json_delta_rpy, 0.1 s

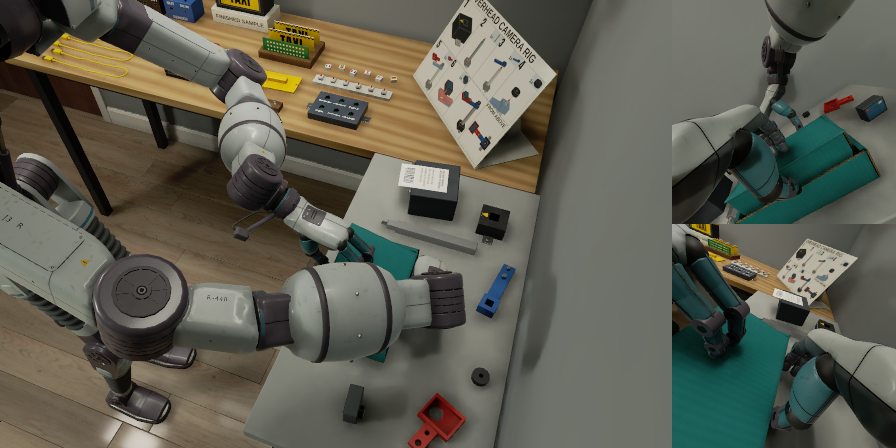R 826 18 52, -20 1 -98, 17 99 -2, 67, tips 20 15 153, 29 102 154, 6 103 154. L 682 27 98, 36 -2 -93, -93 8 -36, 48, tips 21 -22 154, 30 -89 154, 6 -92 155. Base. Camera 833 -576 1008, -17 61 -78, 96 27 0

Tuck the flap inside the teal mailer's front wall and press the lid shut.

{"right": {"grip": 0.57}, "left": {"position": {"x": -2.8, "y": -1.0, "z": -0.4}, "rotation": {"roll": 0.0, "pitch": -0.4, "yaw": 0.0}, "grip": 0.29, "thumb": {"thumb_x": -0.2, "thumb_y": 3.8, "thumb_z": 0.6}, "middle": {"middle_x": -0.1, "middle_y": -1.1, "middle_z": 0.3}}}
